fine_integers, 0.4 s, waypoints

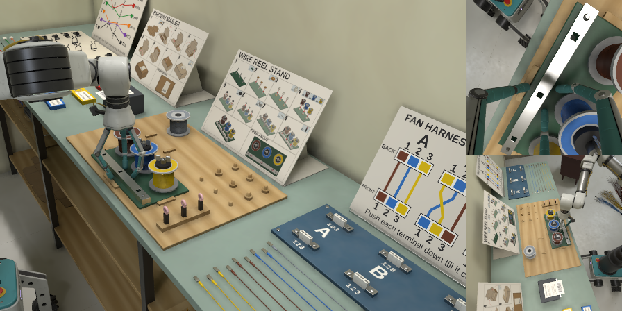R 495 -180 30, 0 -2 -100, 98 21 -1, 52, tips 0 -37 200, 26 16 199, -26 16 199. Base. Camera 295 -1312 747, 37 78 -50, 91 -40 5
49487,-17997,3013,19622,24362,-288,5225,0,-3665,19965,2581,1575,19900,-2615,1607,19930,0,0,0

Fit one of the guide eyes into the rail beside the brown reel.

49582,-18576,7023,19620,24361,-284,4076,0,-2779,19931,2036,1147,19918,-1966,1161,19937,-2,10,0
